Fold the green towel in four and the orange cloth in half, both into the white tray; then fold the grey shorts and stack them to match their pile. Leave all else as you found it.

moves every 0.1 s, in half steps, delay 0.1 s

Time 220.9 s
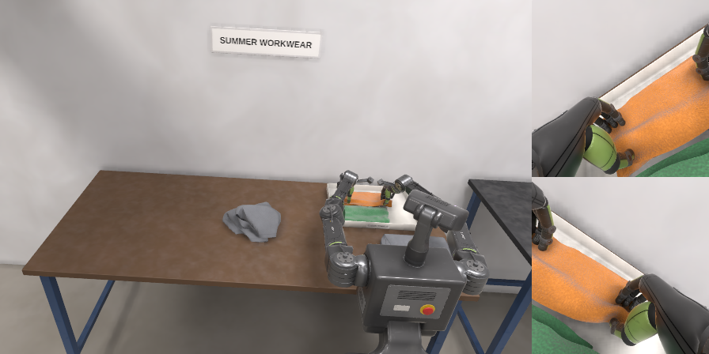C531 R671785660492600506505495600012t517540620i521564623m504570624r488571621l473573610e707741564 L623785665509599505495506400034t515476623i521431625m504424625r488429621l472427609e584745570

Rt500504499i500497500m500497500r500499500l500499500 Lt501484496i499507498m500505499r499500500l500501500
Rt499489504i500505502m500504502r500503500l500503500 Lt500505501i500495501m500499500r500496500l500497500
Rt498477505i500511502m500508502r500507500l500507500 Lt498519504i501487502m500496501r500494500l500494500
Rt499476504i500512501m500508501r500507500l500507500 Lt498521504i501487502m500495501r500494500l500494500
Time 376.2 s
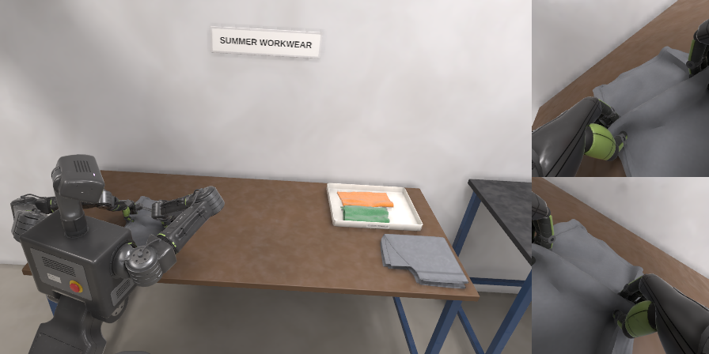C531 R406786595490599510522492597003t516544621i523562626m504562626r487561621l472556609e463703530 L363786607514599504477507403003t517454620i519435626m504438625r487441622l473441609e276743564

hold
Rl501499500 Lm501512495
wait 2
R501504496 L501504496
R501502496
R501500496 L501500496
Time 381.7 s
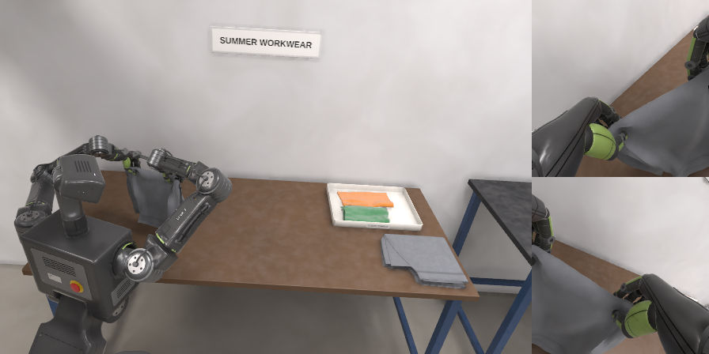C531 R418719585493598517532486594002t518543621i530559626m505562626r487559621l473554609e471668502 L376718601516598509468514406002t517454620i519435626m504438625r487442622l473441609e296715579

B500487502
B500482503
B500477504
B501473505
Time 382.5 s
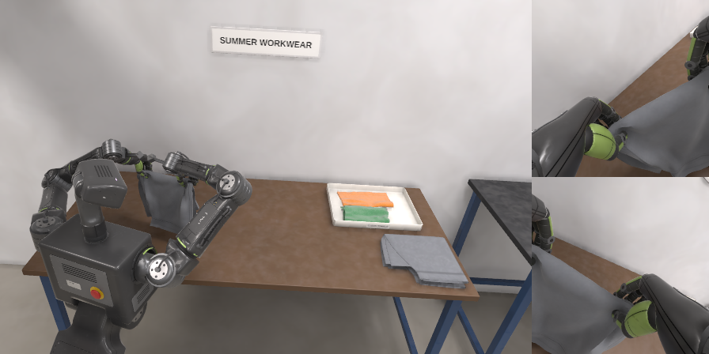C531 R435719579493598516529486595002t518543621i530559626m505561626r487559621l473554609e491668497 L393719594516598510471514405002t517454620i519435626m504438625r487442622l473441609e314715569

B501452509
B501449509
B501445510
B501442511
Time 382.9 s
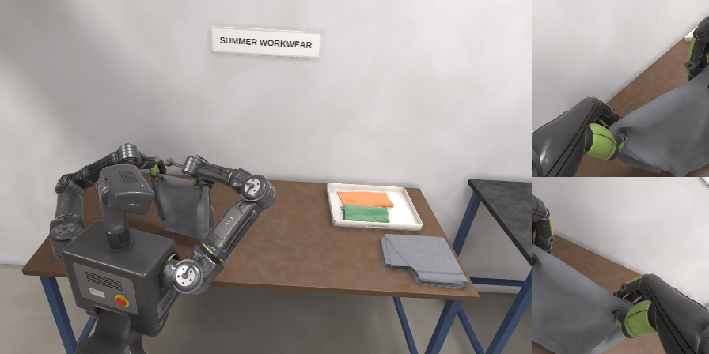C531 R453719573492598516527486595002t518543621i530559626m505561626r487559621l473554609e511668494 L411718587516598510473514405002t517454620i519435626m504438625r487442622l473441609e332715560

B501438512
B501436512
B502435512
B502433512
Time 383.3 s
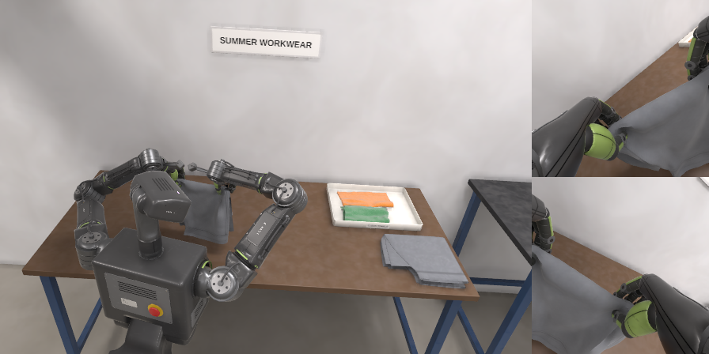C531 R475719567492598516523486596002t518543621i530559626m505561626r487559621l473554609e536668489 L433718579515598511477514404002t517454620i519435626m504438625r487442622l473441609e355715550

B501430512
B501428513
B502428513
B502428513
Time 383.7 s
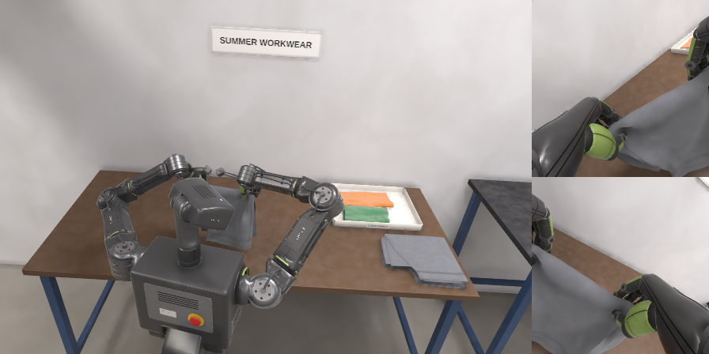C531 R501719561491598516519486597002t518543621i530560626m505561626r487559621l473554609e564668486 L457718571515598511481514403002t517454620i519435626m504438625r487442622l473441609e381715539

B501427513
B501426514
B502427514
B502427513
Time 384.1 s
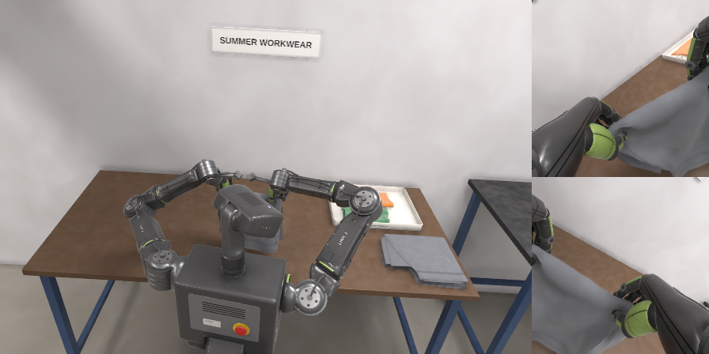C531 R526719555491598515515486598002t518543621i530560626m505561626r487559621l473554609e593668483 L483718564514598512485514402002t517454620i519435626m504438625r487442622l473441609e408715529

B501428513
B501430513
Rr501496499 B502432513
B502433512
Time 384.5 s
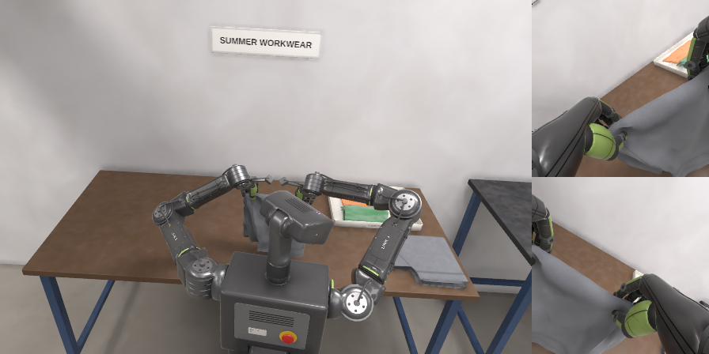C531 R552719551490598515512486598002t518543621i530560626m505561626r487559621l473554609e621668482 L508718558514598512488514402002t517454620i519435626m504438625r487442622l473441609e434715520

B501435512
B501437511
Rr500495498 B501440511
B501443510
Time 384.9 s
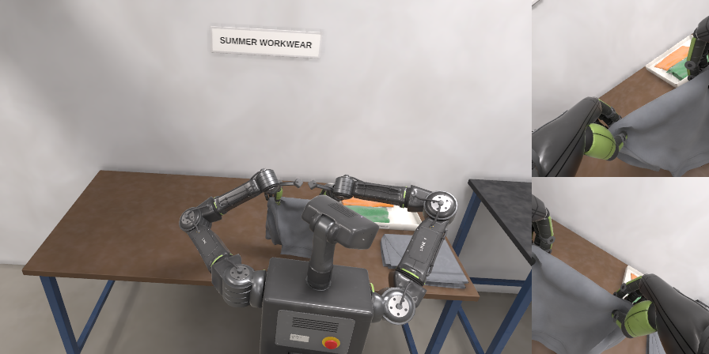C531 R575719548489598515508486599002t518543621i530560626m505561626r488558621l473554609e646668481 L531718554513598513492514401002t517454620i519435626m504438625r487442622l473441609e458715513

B501446510
B501450509
B501454509
B501458508
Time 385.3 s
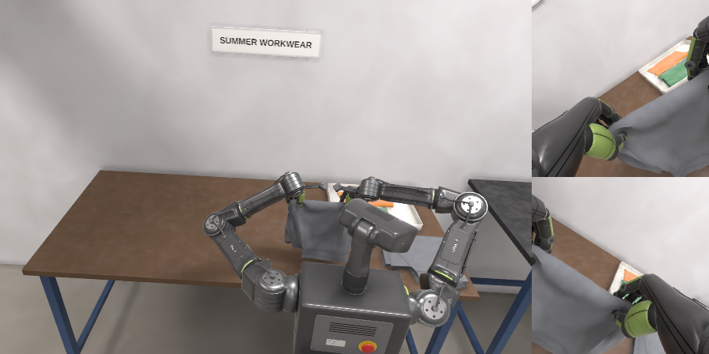C531 R594719547489598514505486599002t518543621i530560626m505561626r487558621l473554609e667668481 L549718551513598513495514401002t517454620i519435626m504438625r487442622l473441609e478715508

B500461507
B500465506
B500470505
B501475504
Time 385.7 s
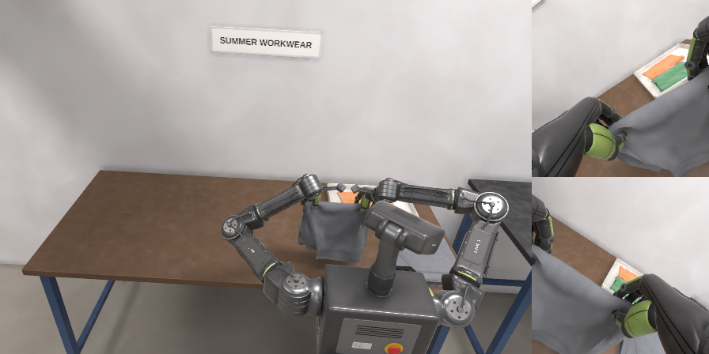C531 R607719546489598514504486599002t518543621i530560626m505561626r487558621l473554609e681668482 L562718549512598514496514401002t517454620i519435626m504438625r487442622l473441609e491715505

B501480504
B500485503
B500490502
B500494501
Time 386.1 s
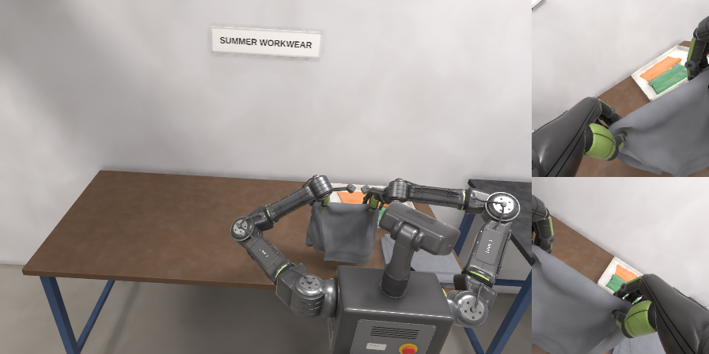C531 R613719546488598514503486599002t518543621i530560626m505561626r487558621l473554609e687668482 L568718549512598514497514401002t517454620i520435626m504438625r487442622l473441609e498715504

hold
hold
hold
hold
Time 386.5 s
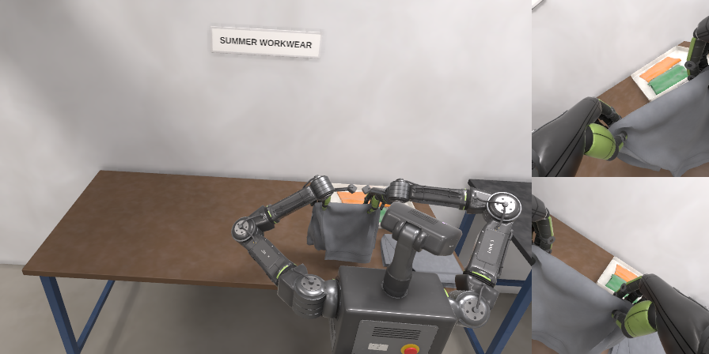C531 R612719546489598514503486599002t519543621i530560626m505561626r487558621l473554609e688668482 L568718549513598514497514401002t517454620i520435626m504438625r487442622l473441609e498715503

hold
hold
hold
hold
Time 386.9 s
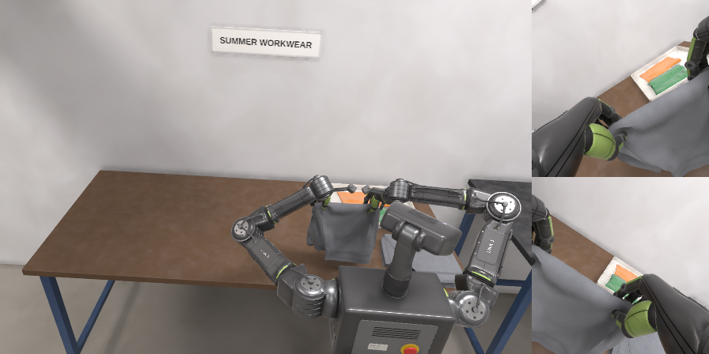C531 R613719546489598514503486599002t519543621i530560626m505561626r487558621l473554609e688668482 L568718549513598514497514401002t517454620i520435626m504438625r487442622l473441609e498715503

hold
hold
hold
hold
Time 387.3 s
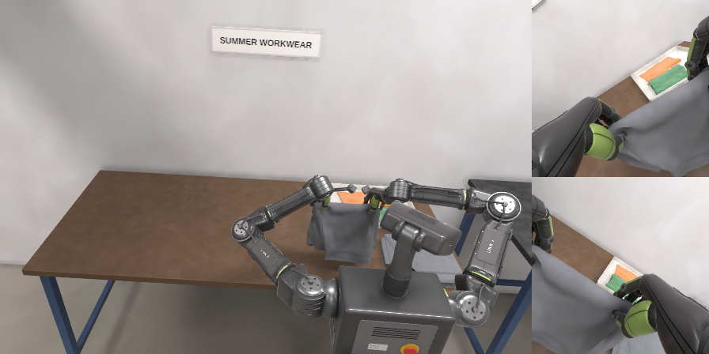C531 R613719546489598514503486599002t519543621i530560626m505561626r487558621l473554609e688668482 L568718549513598514497514401002t517454620i520435626m504438625r487442622l473441609e498715503

hold
B497496500
B491487500
B484476501
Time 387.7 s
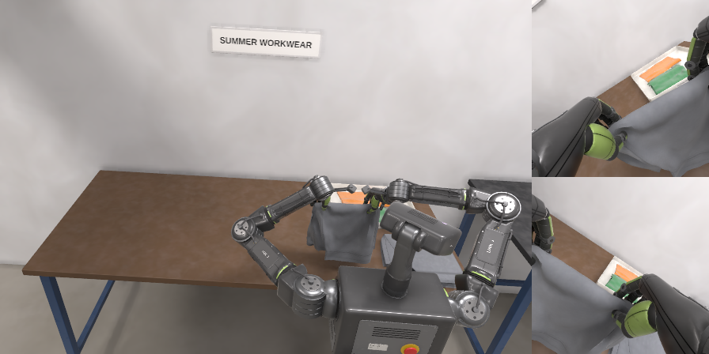C531 R613719545489598513502487599002t519543621i530560626m505561626r487558621l473554609e690668481 L569719548513598513498514401002t517454620i520435626m504438625r487442622l473441609e500715502

B477467501
B472459501
B467452500
B465448501
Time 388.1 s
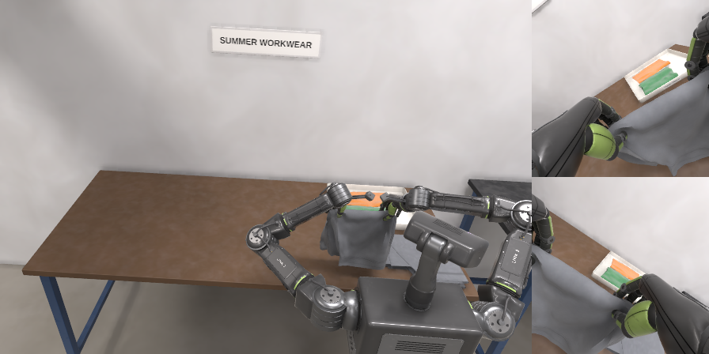C531 R631718531488598514502486599002t519543621i530560626m505561626r487558621l473554609e706667468 L586718534512598514497514401002t517454620i520435626m504438625r487442622l473441609e516714489

B463447501
B465449501
B466451501
B470456501
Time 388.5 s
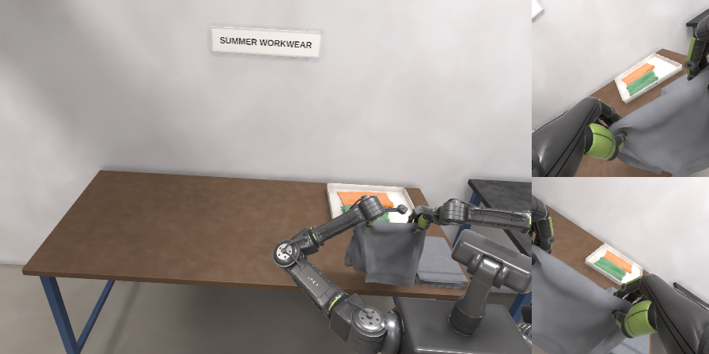C531 R651718514488598514502486599002t519543621i530560626m505561626r487558621l473554609e727668452 L607718517512598514498514401002t517454620i520435626m504438625r487442622l473441609e537715472

B475463501
B481472501
B487481500
hold
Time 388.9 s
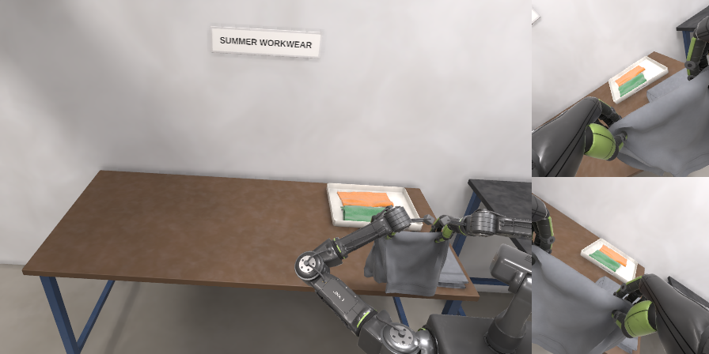C531 R664718505488598514502486599002t519543621i530560626m505561626r487558621l473554609e739668442 L620718507512598514498514401002t517454620i520435626m504438625r487442622l473441609e549715462

hold
hold
hold
hold
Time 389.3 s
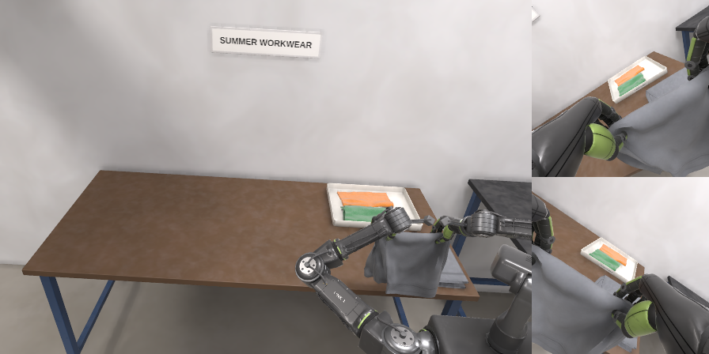C531 R663719506489598514502487599002t519543621i530560626m505561626r487558621l473554609e739668442 L618719508513598513498514401002t517454620i520435626m504438625r487442622l473441609e549715462

hold
hold
hold
hold
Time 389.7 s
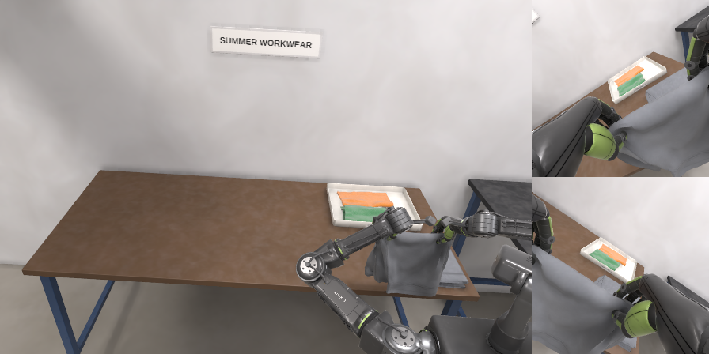C531 R664718505488598514502486599002t519543621i530560626m505561626r487558621l473554609e739668442 L619718507512598514498514401002t517454620i520435626m504438625r487442622l473441609e549715462

hold
hold
hold
hold
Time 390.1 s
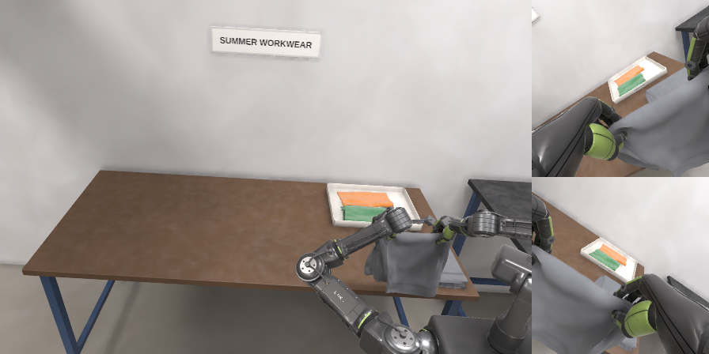C531 R663719505488598514502486599002t519543621i530560626m505561626r487558621l473554609e739668442 L619718508512598514498514401002t517454620i520435626m504438625r487442622l473441609e549715462

hold
hold
hold
hold
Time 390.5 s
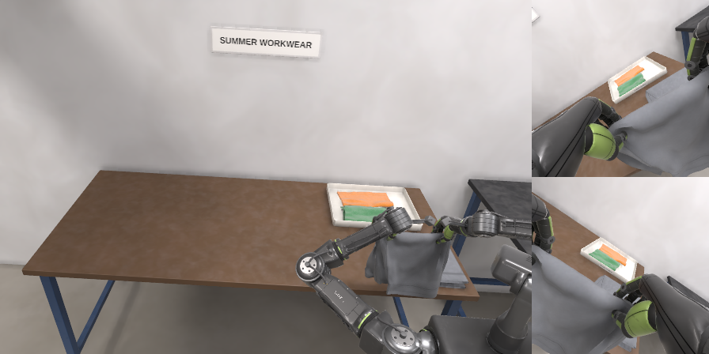C531 R663719505489598514502486599002t519543621i530560626m505561626r487558621l473554609e739668442 L619718508512598514498514401002t517454620i520435626m504438625r487442622l473441609e549715462

hold
hold
hold
hold
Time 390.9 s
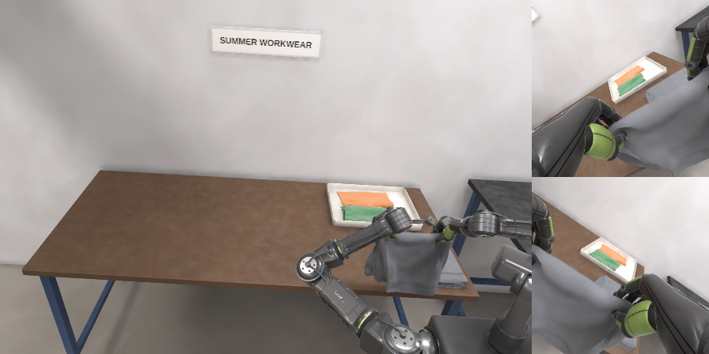C531 R663719505488598514502486599002t519543621i530560626m505561626r487558621l473554609e739668442 L619718508512598514498514401002t517454620i520435626m504438625r487442622l473441609e549715462

hold
hold
hold
hold
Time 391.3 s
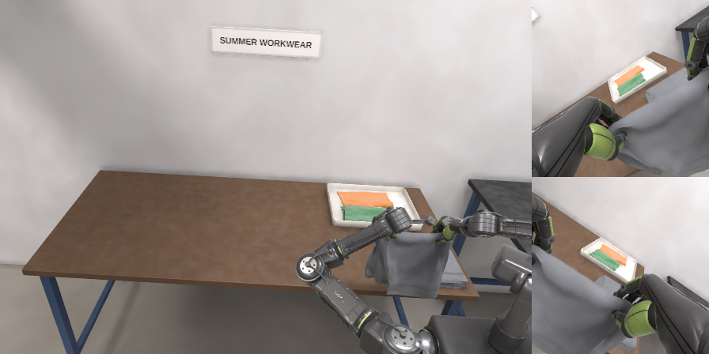C531 R663719505488598514502486599002t519543621i530560626m505561626r487558621l473554609e739668442 L619718508512598514498514401002t517454620i520435626m504438625r487442622l473441609e549715462

hold
hold
hold
hold
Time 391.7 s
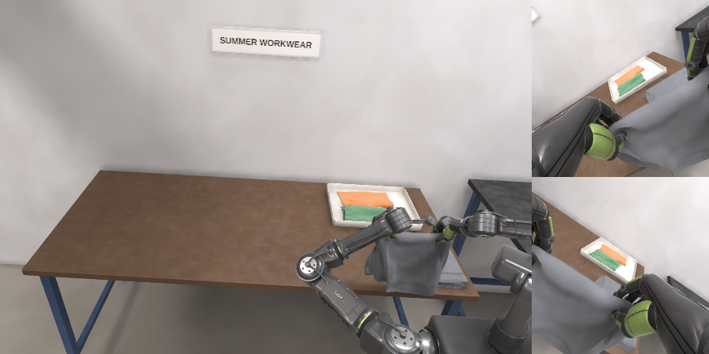C531 R663719505488598514502486599002t519543621i530560626m505561626r487558621l473554609e739668442 L619718508512598514498514401002t517454620i520435626m504438625r487442622l473441609e549715462

hold
hold
hold
hold
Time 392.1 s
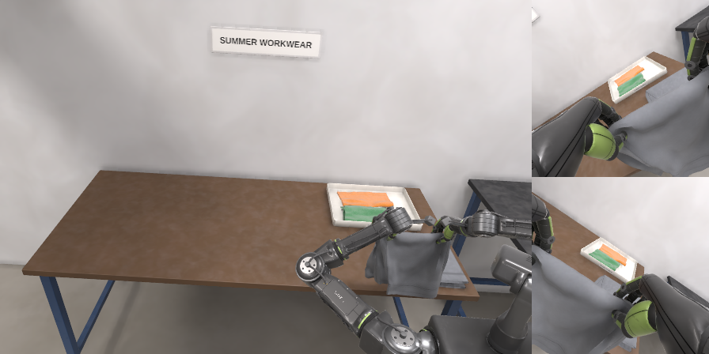C531 R663719505488598514502486599002t519543621i530560626m505561626r487558621l473554609e739668442 L619718508512598514498514401002t517454620i520435626m504438625r487442622l473441609e549715462

hold
hold
hold
hold
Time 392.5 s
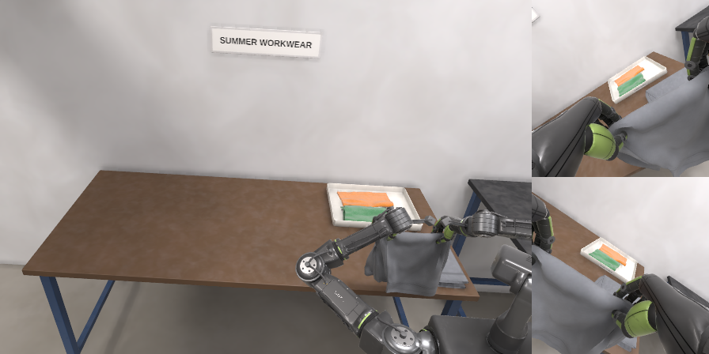C531 R663719505488598514502486599002t519543621i530560626m505561626r487558621l473554609e739668442 L619718508512598514498514401002t517454620i520435626m504438625r487442622l473441609e549715462

hold
hold
hold
hold
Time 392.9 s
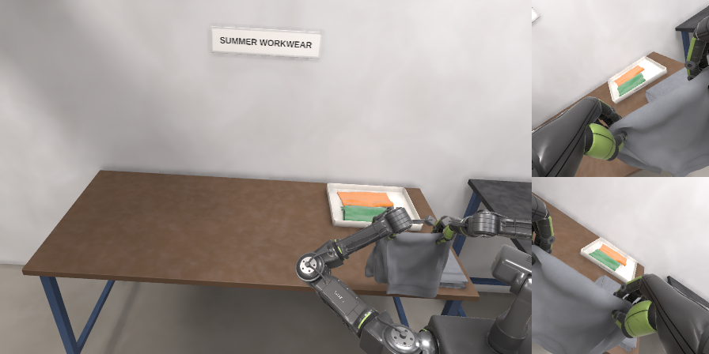C531 R663719505488598514502486599002t519543621i530560626m505561626r487558621l473554609e739668442 L619718508512598514498514401002t517454620i520435626m504438625r487442622l473441609e549715462

hold
hold
R512498493 L512498493
R524498487 L524498487
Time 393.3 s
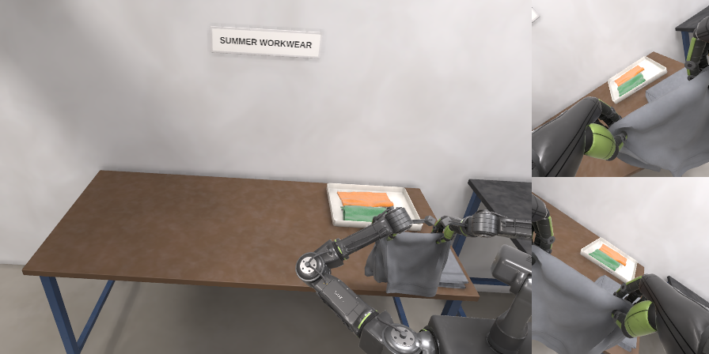C531 R664719504489598514502486599002t519543621i530560626m505561626r487558621l473554609e740668442 L620719507513598514498514401002t517454620i520435626m504438625r487442622l473441609e550715462

R533498483 L533498483e512486509
R536498480 L535498483e511476507
R538500478500502500500 L535500481500502500500e519476508
R540502478 L538502480e519476508
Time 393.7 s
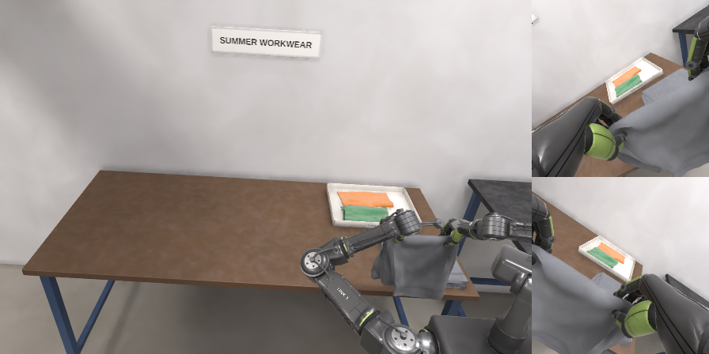C531 R671719501488598514502486599002t519543621i530560626m505561626r487558621l473554609e747669438 L627719504513598514497514401002t517454620i520435626m504438625r487442622l473441609e553711464

R540504478 L539506480e521474509
R542506479 L542506479
R544506477500502500500 L544508479
R544510477 L544510479500502500500e530484513
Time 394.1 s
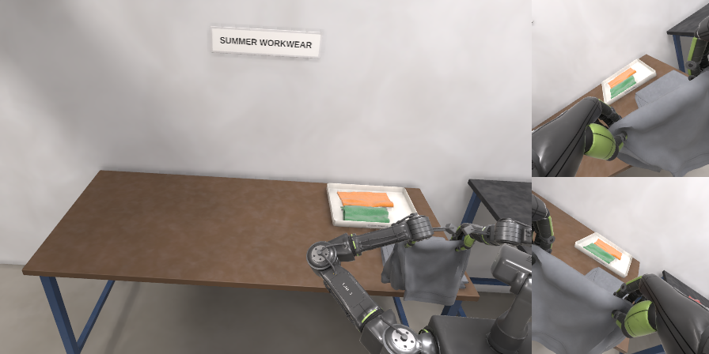C531 R680721497488598514503486599002t519543621i530560626m505561626r487558621l473554609e755672432 L636721500513598514497514401002t517454620i520435626m504438625r487442622l473441609e559707467

R542510477 L542512479e525474508
R542512477 L540512478e526482510
R542514479500502500500 L540514478
R539516480 L539516482500502500500
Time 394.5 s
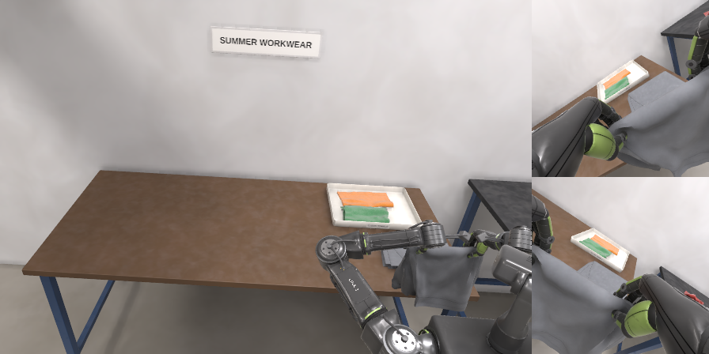C531 R690724492488598514504486599002t519543621i530560626m505561626r487558621l473554609e763677426 L645724496513598514496514401002t517454620i520435626m504438625r487442622l473441609e565703469

R542522479 L541522483e536496513
R542530479e534530467 L541528481e533484508
R539536480 L539534480e531490509
R535538481500502498500 L535540481e532506512
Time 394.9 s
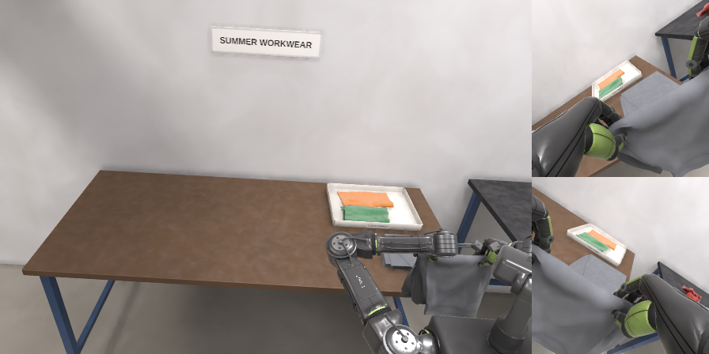C531 R699731488488598514505486599002t519543621i530560626m505561626r487558621l473554609e771684419 L655730492513598513495514401002t517454620i520435626m504438625r487442622l473441609e572702472

R528542484 L526544486
R519542490 L517542490
R510542494 L507542496
R501540496 L500540498
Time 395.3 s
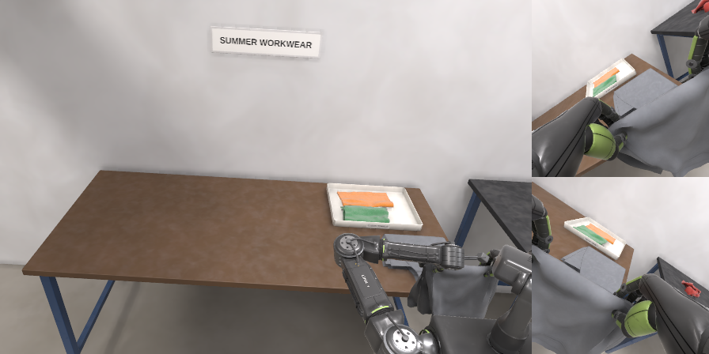C531 R704740486489598514505486599002t519543621i530560626m505561626r487558621l473554609e775690417 L660740491513598513495514401002t517454620i520435626m504438625r487442622l473441609e577706474

R499538498 L497538497
R499536498 L497536497
R499534498 L498536500
R499532498 L498532500
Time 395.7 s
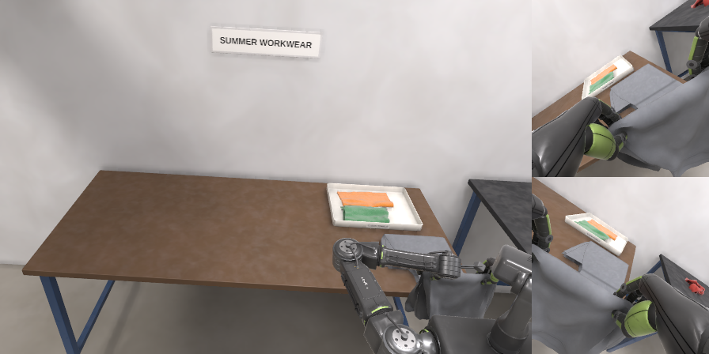C531 R704749486489598514505486599002t519543621i530560626m505561626r487558621l473554609e775694419 L660749491513598513495514401002t517454620i520435626m504438625r487442622l473441609e577712474

R498528500e501506506 L497528497
R499524498 L497524497
R499512498 L497514497
R499502498
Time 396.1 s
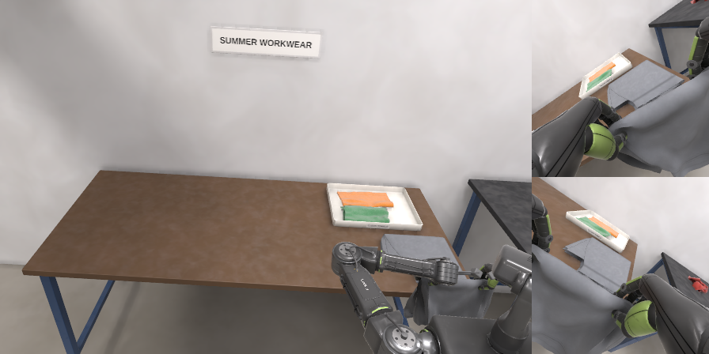C531 R704754486489598514505486599002t519543621i530560626m505561626r487558621l473554609e775696420 L659754490513598513495514401002t517454620i520435626m504438625r487442622l473441609e576715474

hold
hold
hold
hold
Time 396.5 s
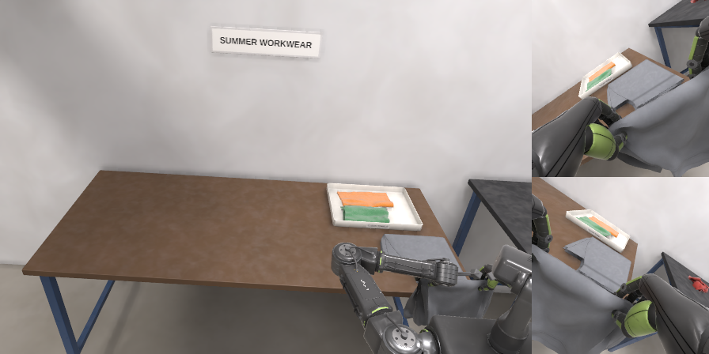C531 R704754486489598514506486599002t519543621i530560626m505561626r487558621l473554609e775695420 L659754490513598513495514401002t517454620i520435626m504438625r487442622l473441609e576715474

R496496499 L496496501
hold
R496496499
hold
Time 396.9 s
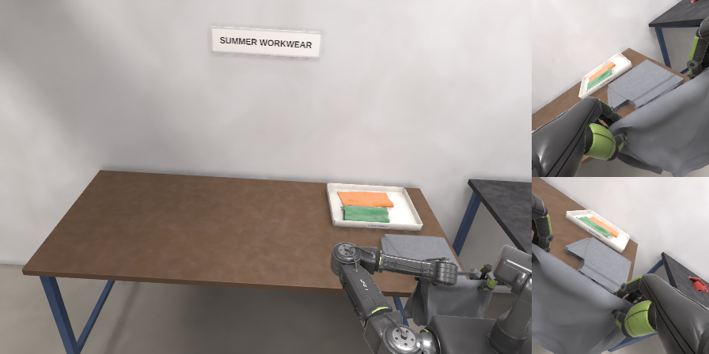C531 R703754486489598514505486599002t519543621i530560626m505561626r487558621l473554609e775695421 L659754491513598513495514401002t517454620i520435626m504438625r487442622l473441609e576715474

hold
hold
hold
hold
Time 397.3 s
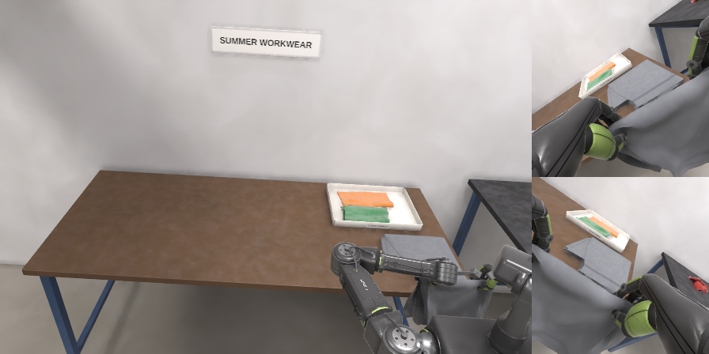C531 R703754486489598514505486599002t519543621i530560626m505561626r487558621l473554609e775695421 L659754491513598513495514401002t517454620i520435626m504438625r487442622l473441609e576715474

hold
B506500500
B518500500
B531500499
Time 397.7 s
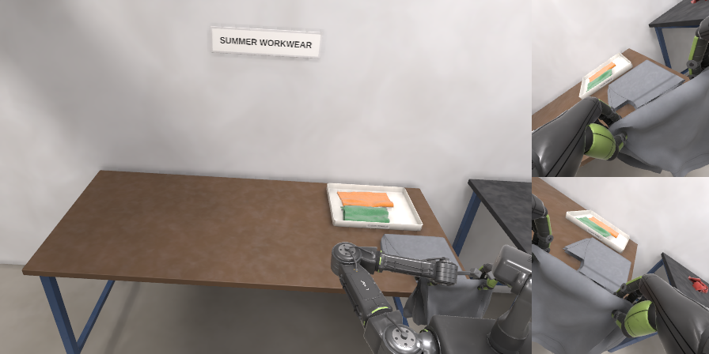C531 R703754488489598515505486599002t519543621i530560626m505561626r487558621l473554609e775695424 L659753492513598514495515401002t517454620i520435626m504438625r487442622l473441609e576715477

B542500499
B549500499
B553500500
L496498499 B551500499
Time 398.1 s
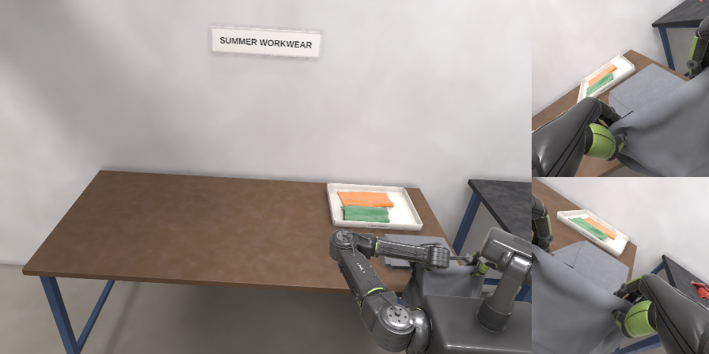C531 R705755509489598514506487599002t519543621i530560626m505561626r487558621l473554609e776695443 L661754514513598513494514401002t517454620i520435626m504438625r487442622l473441609e578715497

B547500499
B539500499
L497494493 B527500500
B514500500
